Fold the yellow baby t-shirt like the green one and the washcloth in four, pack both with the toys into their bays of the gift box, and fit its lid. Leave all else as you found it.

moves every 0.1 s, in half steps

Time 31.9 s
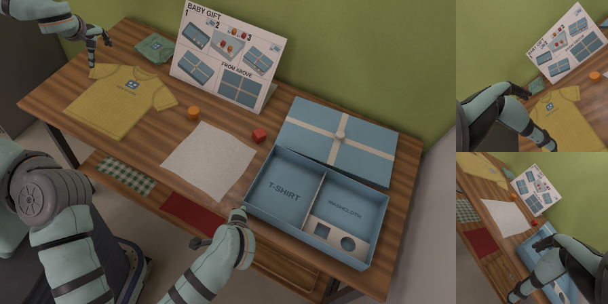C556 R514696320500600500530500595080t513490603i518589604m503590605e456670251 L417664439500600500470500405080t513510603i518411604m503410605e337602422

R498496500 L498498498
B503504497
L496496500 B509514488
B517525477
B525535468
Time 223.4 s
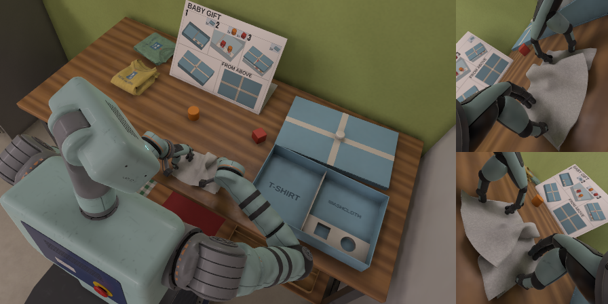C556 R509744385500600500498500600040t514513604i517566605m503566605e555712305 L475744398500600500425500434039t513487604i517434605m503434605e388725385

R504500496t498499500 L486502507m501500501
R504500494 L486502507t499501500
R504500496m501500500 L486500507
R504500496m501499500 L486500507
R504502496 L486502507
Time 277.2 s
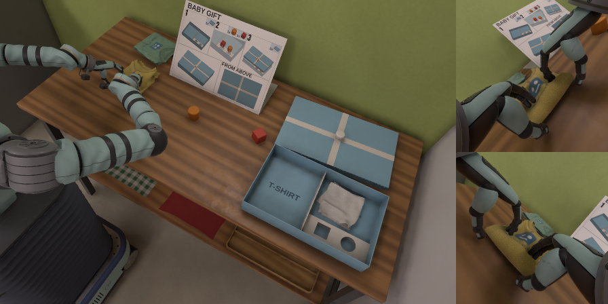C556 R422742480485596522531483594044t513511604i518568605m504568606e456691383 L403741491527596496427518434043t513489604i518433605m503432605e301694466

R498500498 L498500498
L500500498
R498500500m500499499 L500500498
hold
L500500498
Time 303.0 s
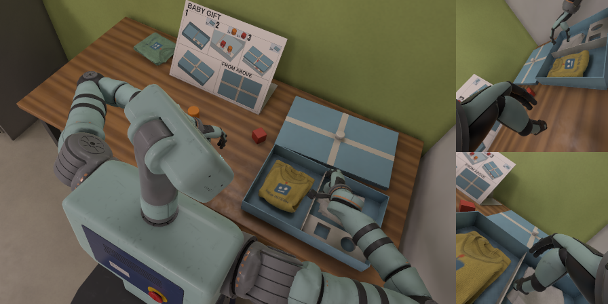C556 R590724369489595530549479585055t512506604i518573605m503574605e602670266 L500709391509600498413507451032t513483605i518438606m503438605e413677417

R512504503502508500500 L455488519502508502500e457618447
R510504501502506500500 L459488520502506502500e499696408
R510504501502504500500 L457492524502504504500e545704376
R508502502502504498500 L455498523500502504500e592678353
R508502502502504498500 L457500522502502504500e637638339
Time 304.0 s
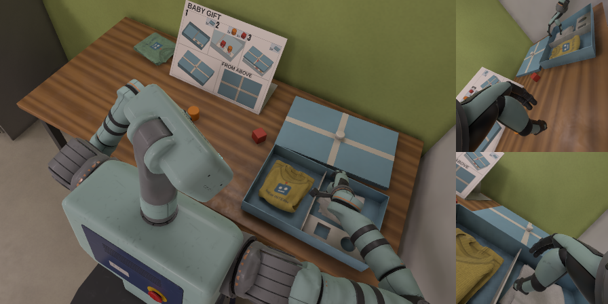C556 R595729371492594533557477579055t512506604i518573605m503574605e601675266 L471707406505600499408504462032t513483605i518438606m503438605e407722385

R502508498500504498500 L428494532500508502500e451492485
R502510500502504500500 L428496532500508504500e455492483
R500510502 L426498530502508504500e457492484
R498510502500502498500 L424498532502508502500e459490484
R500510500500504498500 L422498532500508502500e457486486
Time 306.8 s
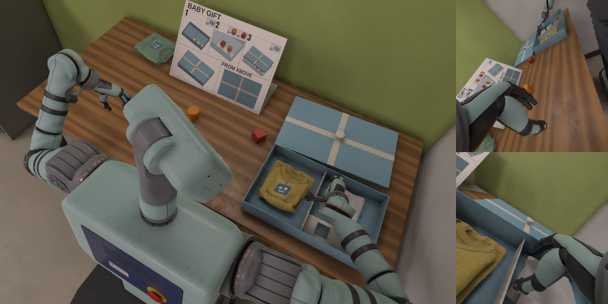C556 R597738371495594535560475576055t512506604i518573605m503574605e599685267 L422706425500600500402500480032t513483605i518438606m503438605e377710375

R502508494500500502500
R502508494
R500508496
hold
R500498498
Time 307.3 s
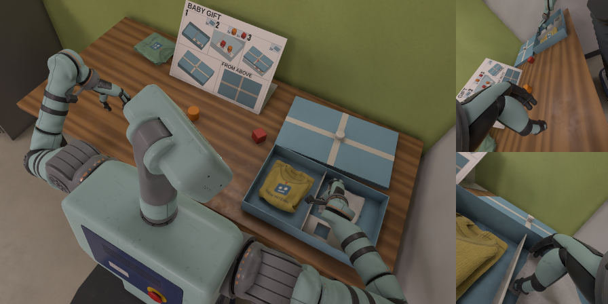C556 R597741370494594535561476576055t512506604i518573605m503574605e598686267 L422706425500600500402500480032t513483605i518438606m503438605e377710375

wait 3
R500498498
hold
R498500500
hold
hold
R500498498
Rt501499500
hold
hold
R498498498
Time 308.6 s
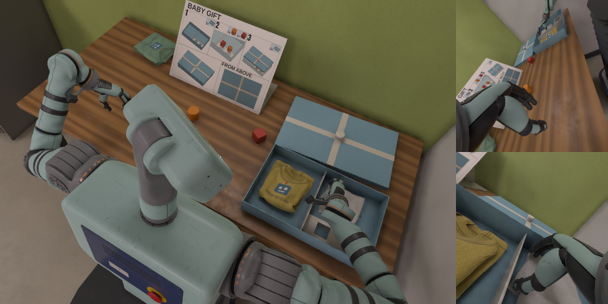C556 R597741370494594535561476576055t513505604i518573605m503574605e598686267 L422706425500600500402500480032t513483605i518438606m503438605e377710375

R496500494
R494500492
R495500490t500498500
R495500490
R496500492
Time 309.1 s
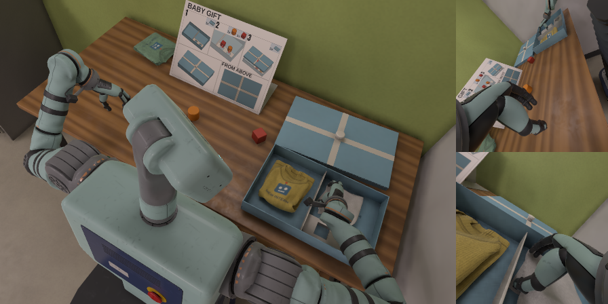C556 R596741369494594535561476576054t514506604i518573605m503574605e598686265 L422706425500600500402500480032t513483605i518438606m503438605e377710375

R496502492t499497500
R494502492
R495502490t498495500
R495502490
R497504490t498494500
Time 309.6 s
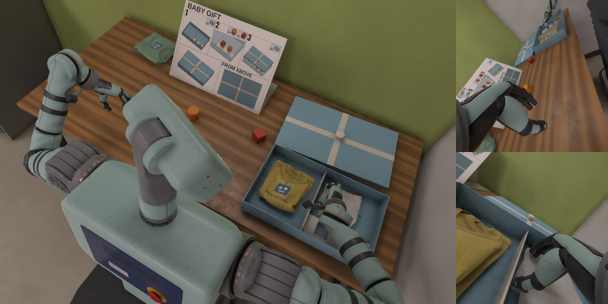C556 R595741367494594535561476576053t514508605i518573605m503574605e598686264 L422706425500600500402500480032t513483605i518438606m503438605e377710375

R497504490t497493500
R495502490t497491500
R495504490t496490500
R497504490
R497504488t496490499
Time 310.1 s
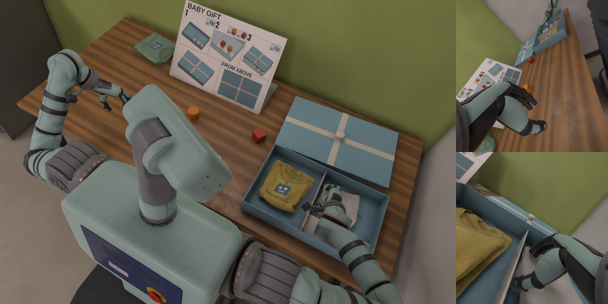C556 R594741365494594535561476576053t514508605i518573605m503574605e597685262 L422706425500600500402500480032t513483605i518438606m503438605e377710375

R497504490t496489498
Rt496489498
hold
Rt496490499
hold
R498506498498500500500t496486498i500504500m500503500
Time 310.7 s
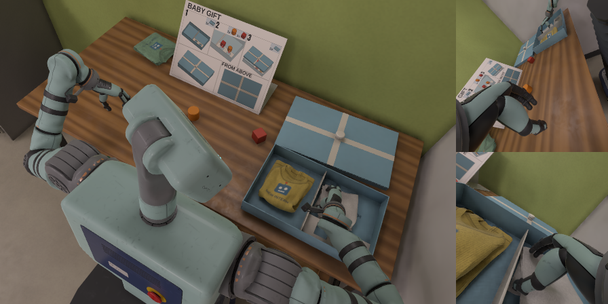C556 R593741364494594534561476576056t513505605i518573605m503574605e597685261 L422706425500600500402500480032t513483605i518438606m503438605e377710375

R500506498496500502500
R500508500494500504500t496486498
R502510502490500505500
R502510500490500505500t497489498
R502510500490500505500t499494499i500499500
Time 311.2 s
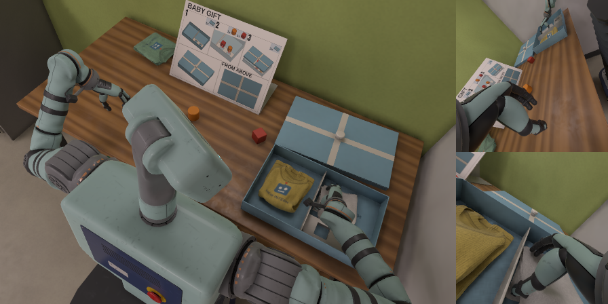C556 R594742365489596526562486577065t512499605i518577605m503577605e599683265 L422706425500600500402500480032t513483605i518438606m503438605e377710375

R502510500492500506500t501505500i500495500m500498499
R500508500492500504500t501513501i500491501m500496500
R500506500496500502500t501519500i500489500m500494499
Rt501515500i500493500m500495500
Rt500510500i500498500
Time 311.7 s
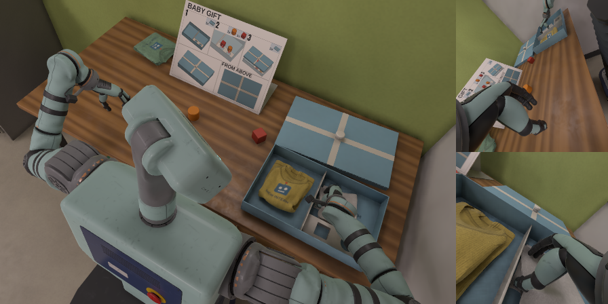C556 R594743365486597521562492578046t513510605i518566606m503571605e600681268 L422706425500600500402500480032t513483605i518438606m503438605e377710375

Rt500505499i500498499m500495500
R500504500500500500500m500495500
Rt499503500i500499500
Rm500496500
R500502498t499501500
Rt499500500
Ri500499500
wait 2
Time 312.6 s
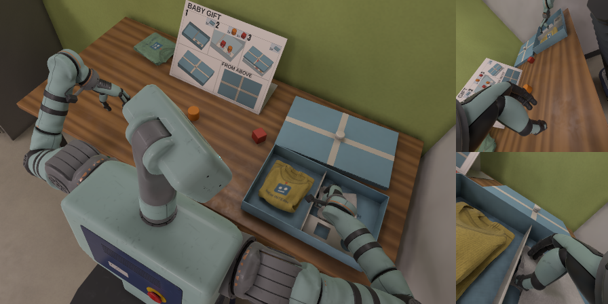C556 R594743365486597521562492578042t514511604i518564605m503567605e600681268 L422706425500600500402500480032t513483605i518438606m503438605e377710375

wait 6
Rt499499500i500502500m500499500
R498502494500498500500t499494501i500508501m500505501
R496502492t499487501i500516501m500513501
R496502492500496500500t499484500i500517500m500515500
R496504492t498484498i500513498m500514499
R496504492500498500500t498486498i500505499m500510499
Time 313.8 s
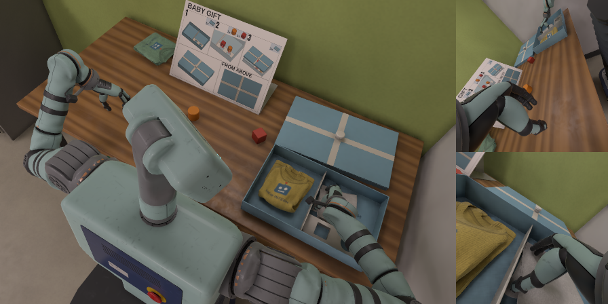C556 R593742364486597520560493579068t514501606i518582606m503582605e600680267 L422706425500600500402500480032t513483605i518438606m503438605e377710375

R496502492500498500500t497488497m500503500
R496502492500496500500m500499500
R496502492500496500500
R496502492
R496502492500498500500t498499500
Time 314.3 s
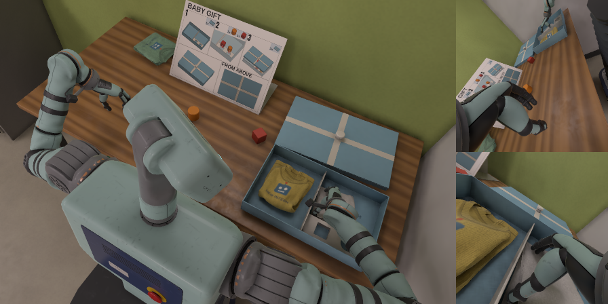C556 R592743363485597519558493581080t513491603i518584606m504584605e600679266 L422706425500600500402500480032t513483605i518438606m503438605e377710375

R496500492500496500500
R498502492t498501500
Rt498501500m500499501
Rt498501500
R500502498t498502501
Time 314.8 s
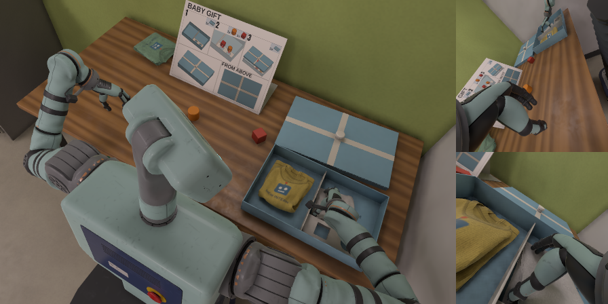C556 R592743362484597519557494582080t513492604i518584606m504584605e600678265 L422706425500600500402500480032t513483605i518438606m503438605e377710375

hold
Rt497503500
Rt499505501i500499500
Rt500512502i500494501m500497500
R500496498500500500500t500520503i500489502m500494500
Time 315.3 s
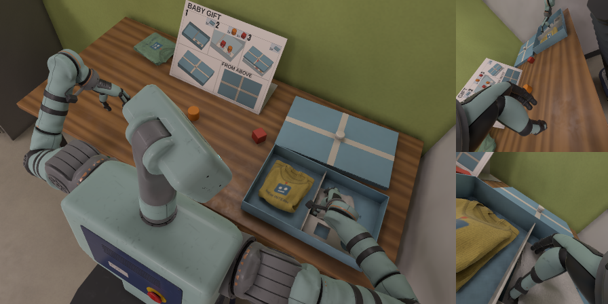C556 R592743362484597519557494582077t513494604i518582606m504584606e600678265 L422706425500600500402500480032t513483605i518438606m503438605e377710375

R502490498t500525502i500487502m500492500
R502484500500500498500t500516501i500492501m500495500
R500472500498498498500t500504499i500498499
R500462502496498498500t499481498i500513498m500506500
R500450506496496496500i500513498
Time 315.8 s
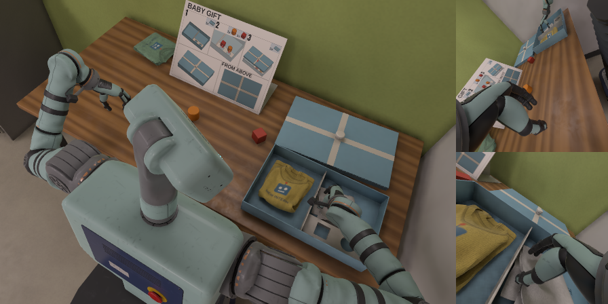C556 R592737362485598516556495582052t513511607i518574607m504578606e601674266 L422706425500600500402500480032t513483605i518438606m503438605e377710375

R498462504496496498500
R500484500
R500496500
hold
R500496498t500501500i500498500m500498500
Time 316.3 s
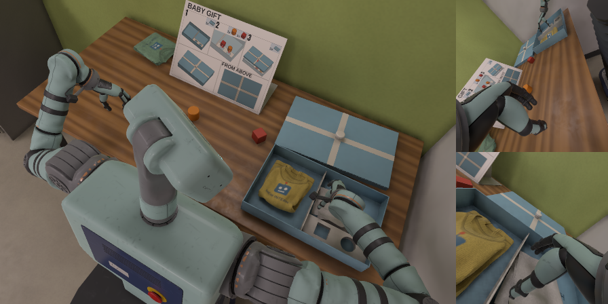C556 R592733363486598514555496583075t512496605i518583606m504583606e602671267 L422706425500600500402500480032t513483605i518438606m503438605e377710375

R506496496500498498500t500507500i500492500m500492500
R512496495498494498500t500510500i500489500m500489500
R520496493496492496500t500509500i500490500m500489500
R531496492494488494500t500508500i500496500m500495500
R533496492494486494500t500501500i500496500m500495500
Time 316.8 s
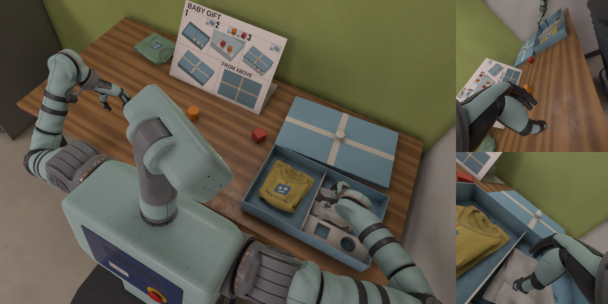C556 R597732362488599511549496587052t513506605i518572606m504571606e602667266 L422706425500600500402500480032t513483605i518438606m503438605e377710375

R533496492494486494500t500501500i500496500
R531496492494486494500t500501500
R531496492494486494500
R531502492494484492500
R531508492494484492500t500501500
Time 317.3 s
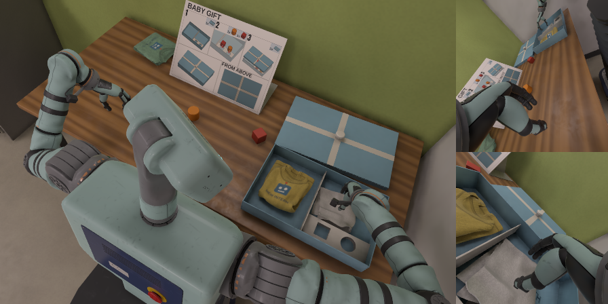C556 R606733360494600504536499593047t513508605i518568606m504568606e603663266 L422706425500600500402500480032t513483605i518438606m503438605e377710375

R528514494496486492500
R522518495496488492500t500501500
R514522497496490494500t500500499i500499500m500499500
R506524496498494496500t500507499i500494499m500497499
R502522498t500502500i500501500m500500499
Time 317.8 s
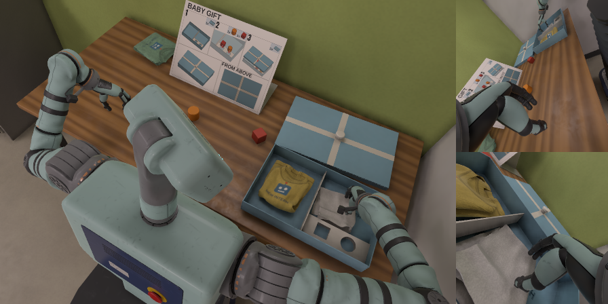C556 R612739359499600500526500597044t513510605i518566606m504567605e603666268 L422706425500600500402500480032t513483605i518438606m503438605e377710374

R500516498500500498500i500502500m500501500
R498508498t500498500
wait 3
R500498498
hold
hold
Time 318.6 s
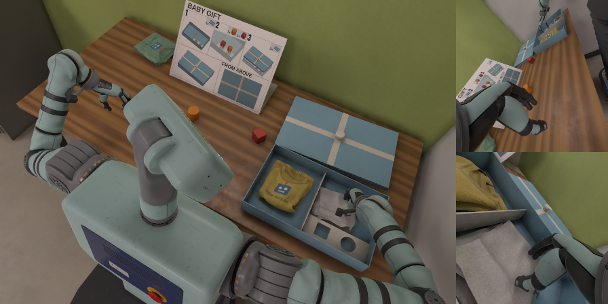C556 R612742358500600500526500597045t512510604i518568606m504568605e603668268 L422706425500600500402500480032t513483605i518438606m503438605e377710374

R498500500
hold
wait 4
R500498498
R500500498
R498500498
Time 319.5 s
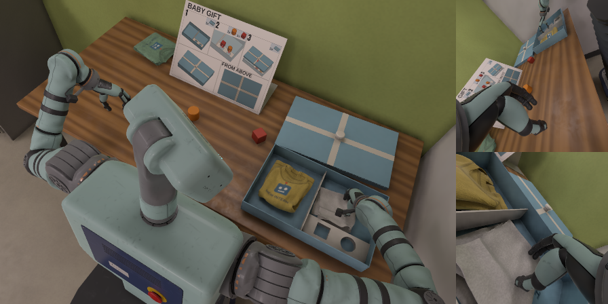C556 R612742359500600500526500597045t512510604i518568606m504568605e603669269 L422706425500600500402500480032t513483605i518438606m503438605e377710374

hold
hold
R500500498
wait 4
Rm499500500
R504500498500504500500
R508500498500506500500
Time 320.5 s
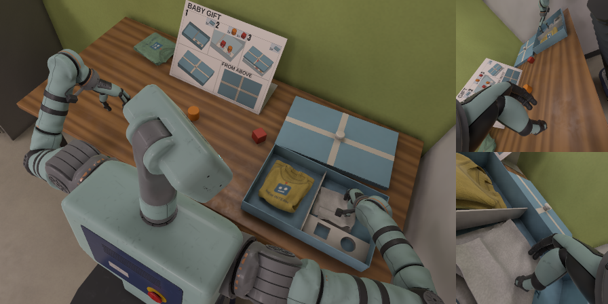C556 R613743359500600500527500596045t513510604i518568605m503568605e603669269 L422706425500600500402500480032t513483605i518438606m503438605e377710375

R510498497500508500500t500501500
R510500497500508500500
R510500497500506500500
R508500496500506500500
R508500498500508500500
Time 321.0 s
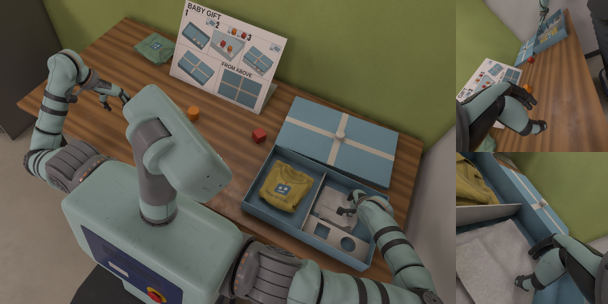C556 R615743358500600500534500594045t513511604i518568605m503568605e603669268 L422706425500600500402500480032t513483605i518438606m503438605e377710375

R510500499500508500500
R510500497500506500500i501500499
R508500496500506500500m501500500
R510500497500508500500
R510500499500506500500t499500500
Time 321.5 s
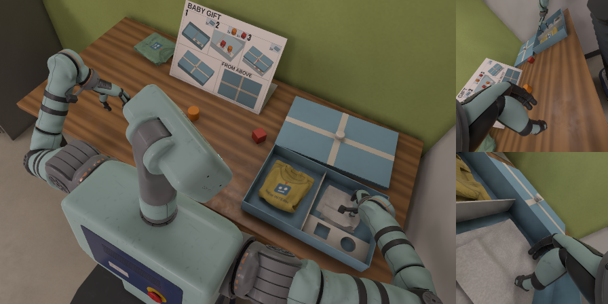C556 R618743358500600500540500592044t513511604i518568605m504568605e603670269 L422706425500600500402500480032t513483605i518438606m503438605e377710375

R508500498500506500500i499500501m500501500
R508500496500508500500
R508500496500508500500
R506500496m499501500
R504500498500502500500
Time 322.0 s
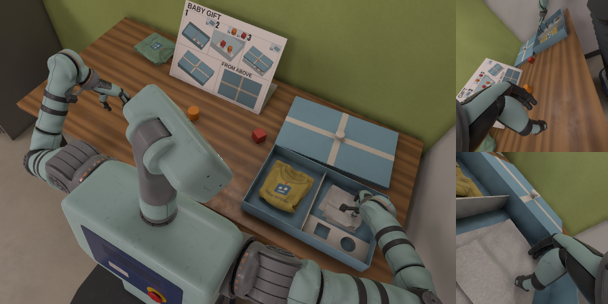C556 R620743358500600500545500590045t513511604i518568605m504568605e603670269 L422706425500600500402500480032t513483605i518438606m503438605e377710375

hold
hold
R498490498t499497500i500503500m500503501
R498480498t499490500i500510500m500510501
R498470500500498500500t500491500m500509500
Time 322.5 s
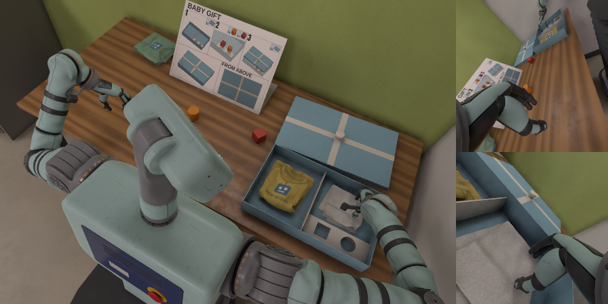C556 R620740358500600500545500589056t512505605i518574606m503574606e603669268 L422706425500600500402500480032t513483605i518438606m503438605e377710375

R496462500i500506500m500505500
R490454503500496500500t501498500
R486450507500492500500
R473446519500486500500
R460444532500482500500
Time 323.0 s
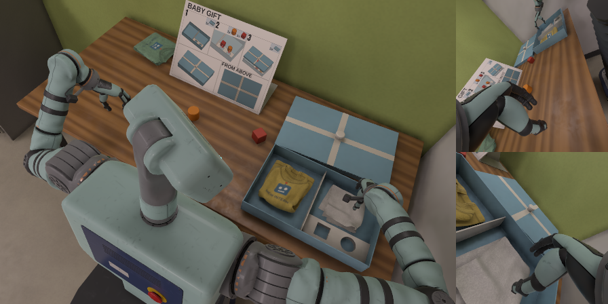C556 R615727361500600500537500593063t513502605i518577606m503577606e603662268 L422706425500600500402500480032t513483605i518438606m503438605e377710374

R452456539500480500500
R448468541500478500500
R448478541500480500500
R449484543500480500500
R447486545500480500500
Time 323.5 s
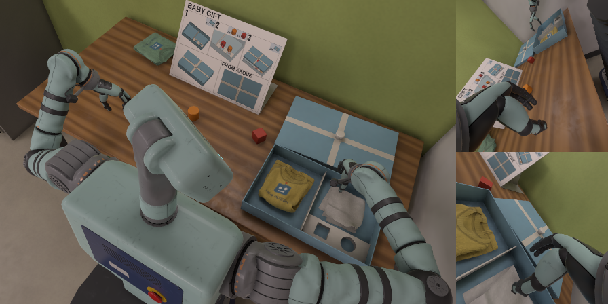C556 R601721373501600499518500598063t513502605i518577606m503577606e604665277 L422706425500600500402500480032t513483605i518438606m503438605e377710374

R445488547500480500500
R443490549500480502500
R441492551502480502500
R441492551502482500500
R443492551500482500500
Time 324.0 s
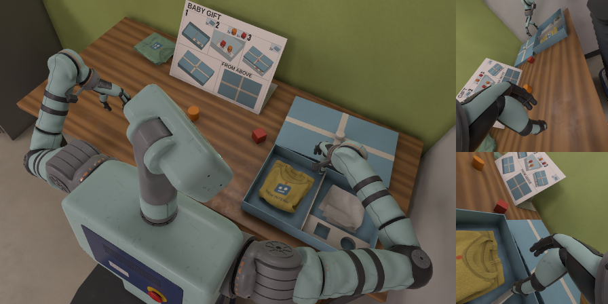C556 R585719388500600499499501600063t513502605i518577606m503577606e604671291 L422706425500600500402500480032t513483605i518438606m503438605e377710374

R445494551500480500500
R443496551502480500500
R445496551502482500500
R447496549502482500500
R445498547500482500500
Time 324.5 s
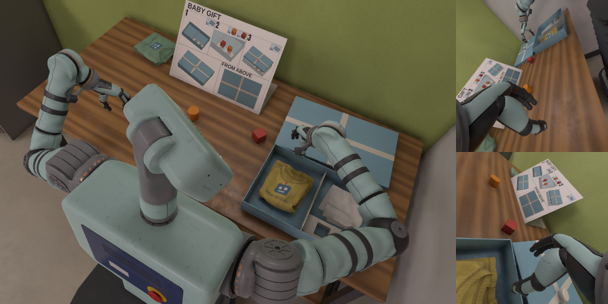C556 R570719402500600499481501598063t513502605i518577606m503577606e600675309 L422706425500600500402500480032t513483605i518438606m503438605e377710374

R447500549500484500500
R447502549502484500500
R447504549502482500500
R447504549502482500500
R451504547502484500500
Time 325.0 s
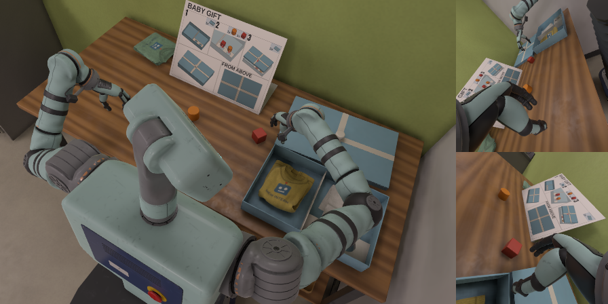C556 R555720417500600499465501594063t513502605i518577606m503577606e591678326 L422706425500600500402500480032t513483605i518438606m503438605e377710374

R456504542502486500500
R460504536502488500500
R466504530502490500500
R475504525502492500500
R481502519500494500500
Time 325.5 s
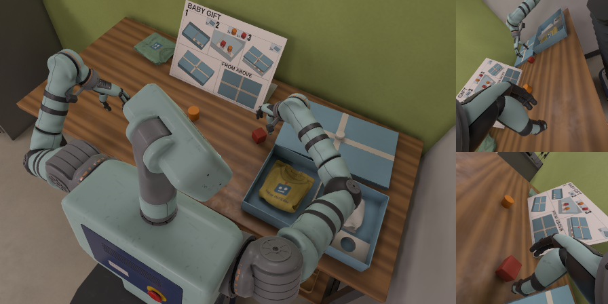C556 R545723427500600499455501589063t513502605i518577606m503577606e581680337 L422706425500600500402500480032t513483605i518438606m503438605e377710374

R485500511500494500500
R492498504
R500498500
hold
hold
R500496496
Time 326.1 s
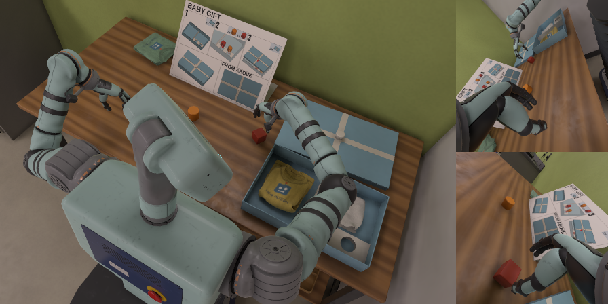C556 R544723428500600499453501588063t513502605i518577606m503577606e579680339 L422706425500600500402500480032t513483605i518438606m503438605e377710374

hold
hold
Le492492500
R500498498 L500498496e480484495
R500500498 L500500496e476482495
L500500498e478484497
